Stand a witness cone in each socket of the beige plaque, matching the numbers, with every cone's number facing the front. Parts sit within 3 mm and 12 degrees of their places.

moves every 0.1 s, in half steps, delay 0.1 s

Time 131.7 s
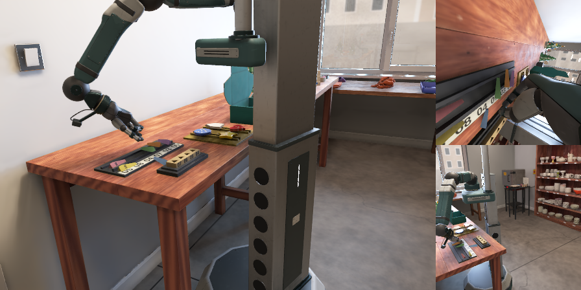C519 R433575503569563464526524593000t516537625i517555626m506543574e448468517

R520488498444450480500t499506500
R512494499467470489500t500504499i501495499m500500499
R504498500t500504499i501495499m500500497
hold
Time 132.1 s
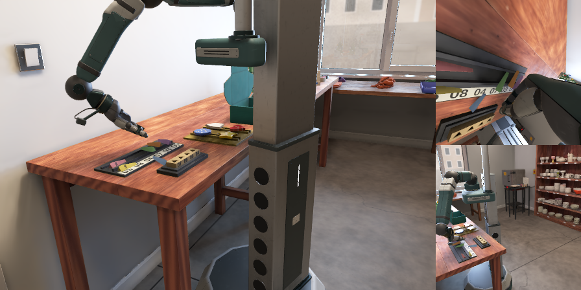C519 R437573503585544470504551586000t515541625i517552626m506543574e448466517

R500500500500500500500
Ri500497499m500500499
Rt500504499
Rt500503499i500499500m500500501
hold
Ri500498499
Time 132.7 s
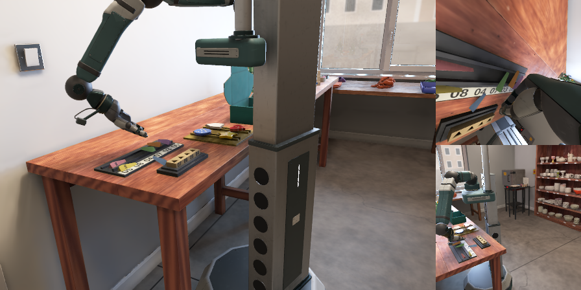C519 R437573503585544470504551586000t515540625i517552626m506543572e448466517

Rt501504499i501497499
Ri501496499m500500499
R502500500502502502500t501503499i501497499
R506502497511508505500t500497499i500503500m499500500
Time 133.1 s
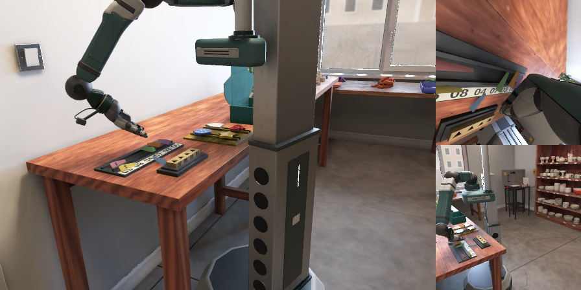C519 R437573503585544470504551586000t515541625i517553626m506543572e448466517

R510504495519518512500t500490499i499511500m500500502
R517508492532528521500t500488499
R523512488543538526500i498514500m500500502
R527514485550544531500i499508499
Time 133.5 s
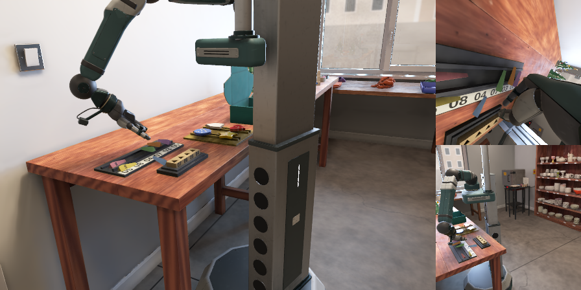C519 R439575502574558466513536592006t515531624i516560626m506543574e449462515

R528514483550546533500
R530514483550548535500
R530516483548548535500
R528516483546546533500
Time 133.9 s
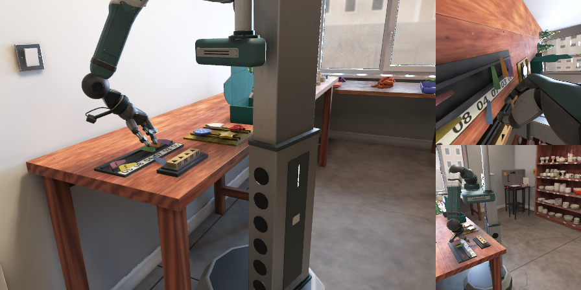C519 R444579498546584472539509592012t515527624i516566625m506543574e453456509

R525514485537540530500
R519510490527530523500
R512506495518520514500
R506502499509510507500
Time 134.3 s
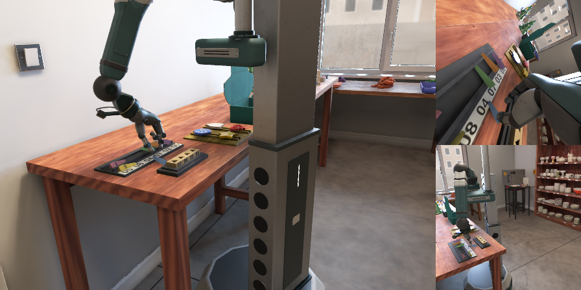C519 R447582496523596485561498579013t515527624i516566625m506543574e457454503

hold
hold
R500510500
R500522500
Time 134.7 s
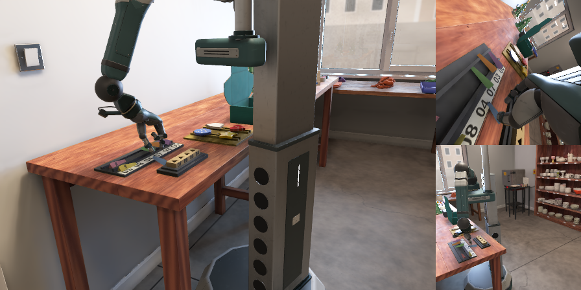C519 R448582496521597486563498578013t515527624i516566625m506543574e458454502

R500530500
R500532502
R500530502t500501500
R500524502
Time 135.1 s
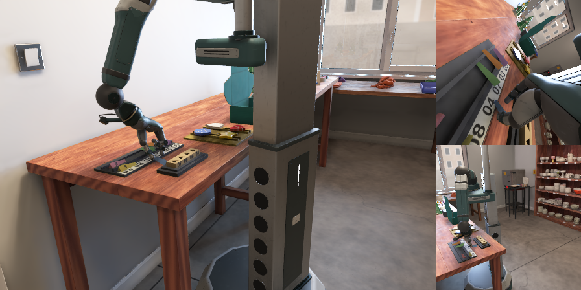C519 R448588496521597486563498578013t515527624i516566625m506543574e457459502

R500514500
R500506500
R500502500
Rt500503500i500497500
Rt500503501
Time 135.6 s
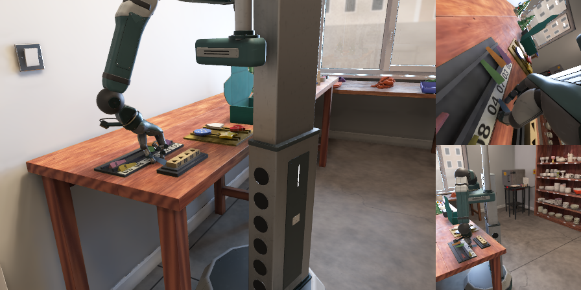C519 R447591496521597486563498578011t515528624i516566625m506543574e457462502

R502502500500500500500
Rt501504500i500497500
Rt501505500
Rt501506500i500497501
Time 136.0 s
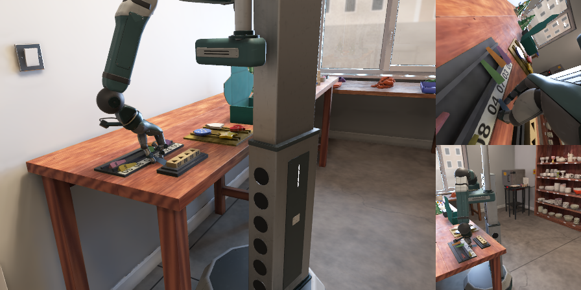C519 R447591496520597486563498578008t515530625i516563625m506543574e457461502

Rt500506500i500497501
R502504502t500507499i500495500
Rt501508499i501493499
Ri501492499
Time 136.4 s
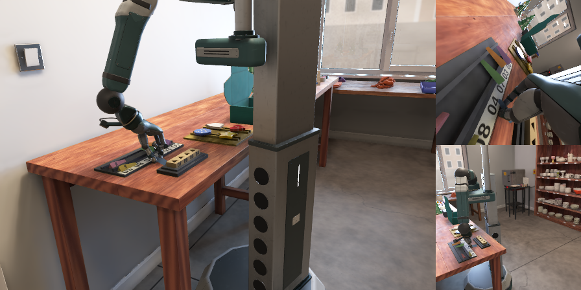C519 R447591496520597486563498578001t514535625i516560626m506543574e457462502

Rt501503499i501495499m500500499
Rm500500498
Rm500500497
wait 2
R500500500
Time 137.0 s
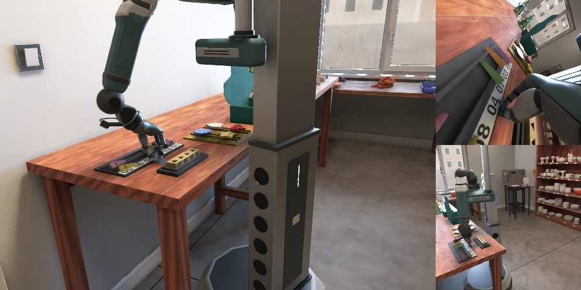C519 R447591496521597486563498578000t514536625i516558626m506544572e457462502

R500496500
R500486500
R500478502
R500478502
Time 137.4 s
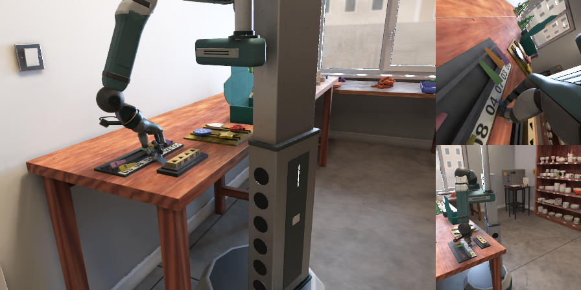C519 R447589496521597486563498578000t514536625i516558626m506543571e457461502

R500484500
R500492500
R500496500
hold
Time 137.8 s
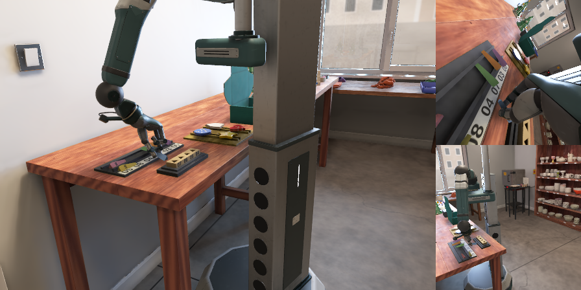C519 R447586496521597486563498578000t514536625i516558626m506543571e457458502

hold
R500494500
R500486500498498500500
R502478502494492497500
R504474504487482491500
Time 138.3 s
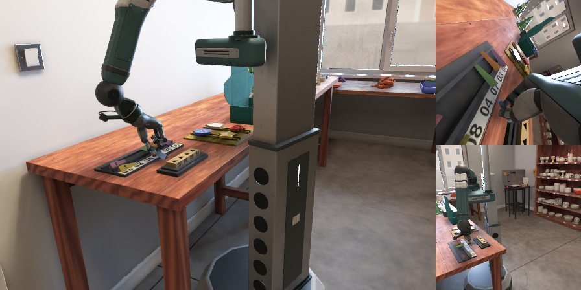C519 R447585496521597486563498578000t514536625i516558626m506543571e457456502

R504472504476470484500
R504472504468460479500
R506476503459450474500
R508480503455444473500
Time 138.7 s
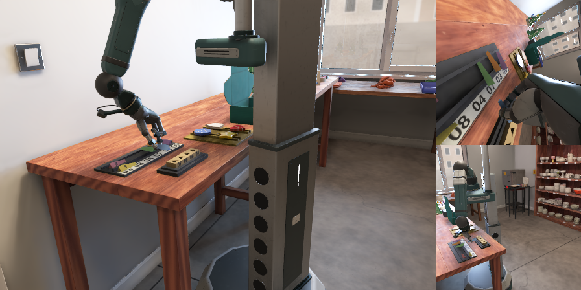C519 R449579496534591476546506588000t514536625i516558626m506543571e458451505

R508484503453440473500
R506484503453440473500
R508484501453440473500
R508484499453438473500
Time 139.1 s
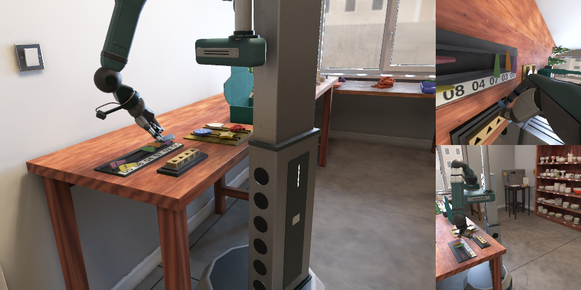C519 R451575496562572469511531594000t514536625i516558626m506543571e457448508

R508486499453438473500
R510486499453438473500
R510488499455438473500
R512490499455438473500
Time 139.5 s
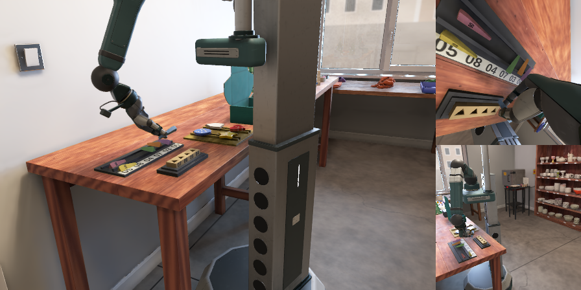C519 R454571497585549482481561577000t514536625i516558626m506543571e456448508

R512496499457438470500
R512498499456438466500
R512502501458438464500
R514504501460440462500
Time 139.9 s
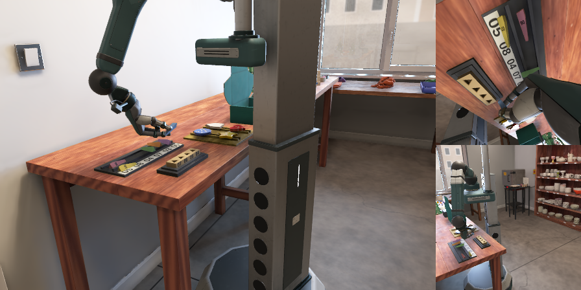C519 R457569497595528511470586542000t514536625i516558626m506543571e456452506

R516506500460440462500
R516504500460442462500
R516504502460442460500
R518504502459442458500
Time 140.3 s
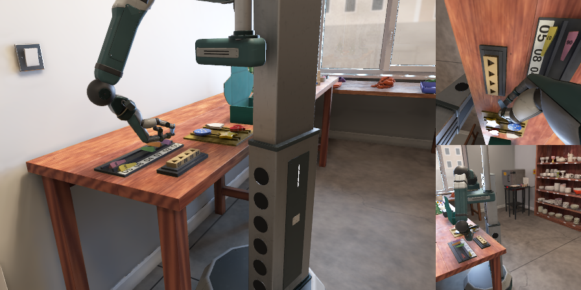C519 R460569498588511546485599505000t514536625i516558626m506543571e457459502

R518502502459442458500
R520502502459444456500
R521502504459444456500
R521500506459446454500
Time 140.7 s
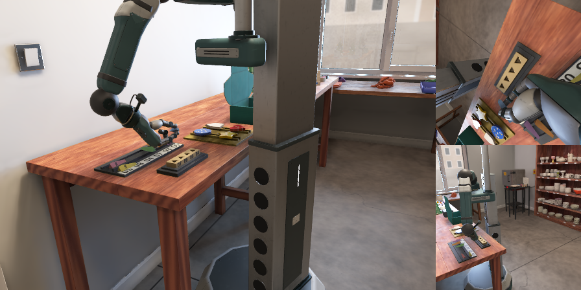C519 R463569500564506576519595477000t514536625i516558626m506543571e459465497

R519498506459448452500
R521498506459448450500
R521498506459450450500
R521498506461452450500
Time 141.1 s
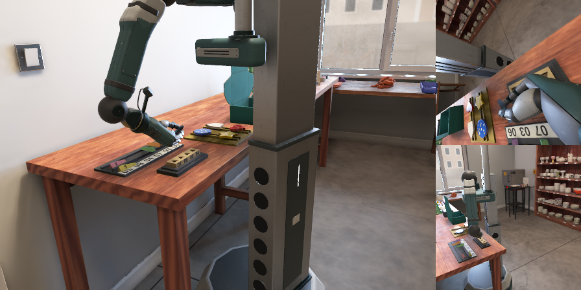C519 R466570501534514593560573467000t514536625i516558626m506543571e463467493

R523500504462454450500
R524504499467456451500
R527506493471460457500
R531508491476464460500
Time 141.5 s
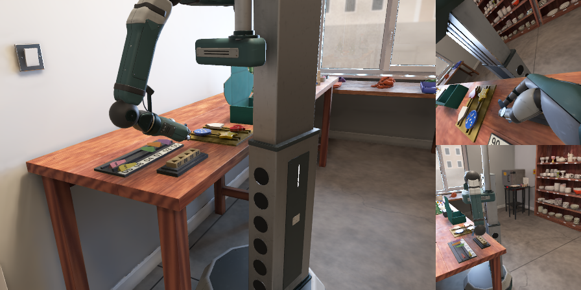C519 R469570502510532594590538477000t514536625i516558626m506543571e467467488

R531508489482468466500
R527508489487474471500
R519506492490482479500
R512504497493488487500
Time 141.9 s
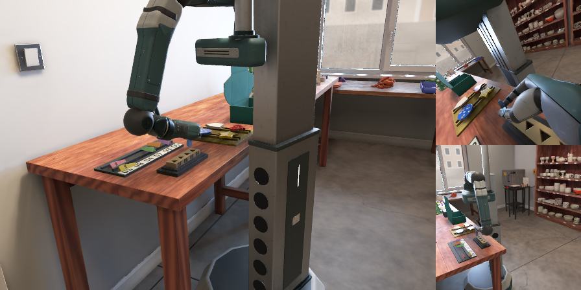C519 R475573499498544590599512497000t514536625i516558626m506543571e473470482

R506502499
hold
R500500500500500500500
hold
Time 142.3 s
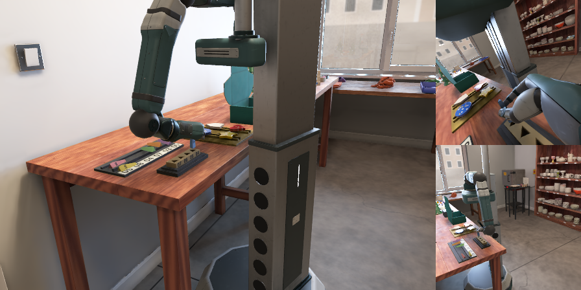C519 R477573499496547588600506502000t514536625i516558626m506543571e474470481

R500500500
R500504500502500500500
R500508500
R500510500502502500500
R500510500
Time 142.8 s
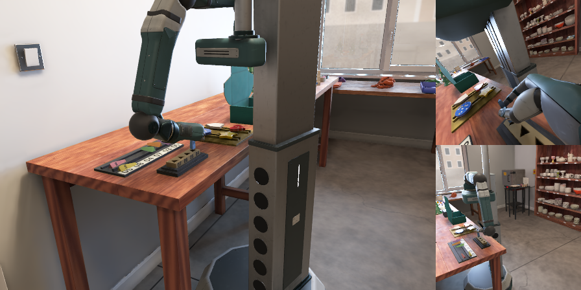C519 R477574499496546588600505502000t514536625i516558626m506543571e474471481

R500510500
R500508500500500500500
hold
hold
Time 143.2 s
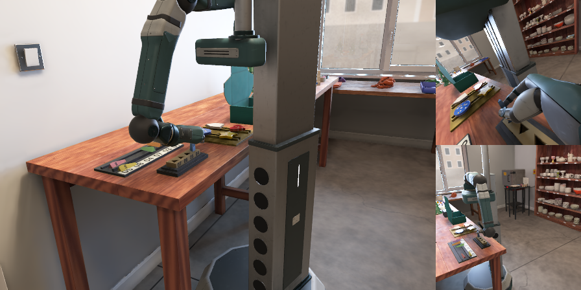C519 R476576499496546589600506502000t514536625i516558626m506543571e474474481

hold
R500504500
R500508500
R502510502
R502510502t501502499i500497499m500500499
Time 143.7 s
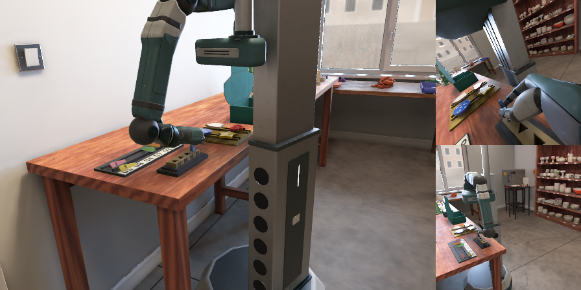C519 R476577499496546589600506502000t514536625i516558626m506543571e474475481

Rt500501500i500499500
R500502500t500499500i500501500m500500501
Rt500497500i500504500m500500501
Rt500495500i500505500
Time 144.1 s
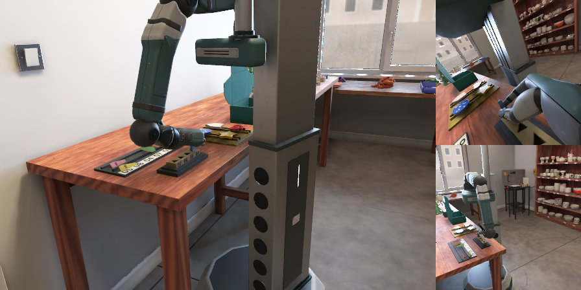C519 R477578499496546589600506502002t514534625i516559626m506544571e474476481

R500500500t500492499i499509499m500500501
Rt500495500i499506500m500500502
hold
Rt501500500i499500500
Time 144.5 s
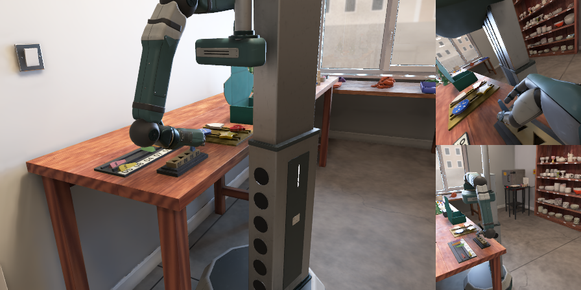C519 R477578499496546589600506502013t514527625i515567626m506544573e474476481

Rm500500501
Ri500499499
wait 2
R502496496
R501490490500498502500
R502482482503498506500
R501474474505500514500
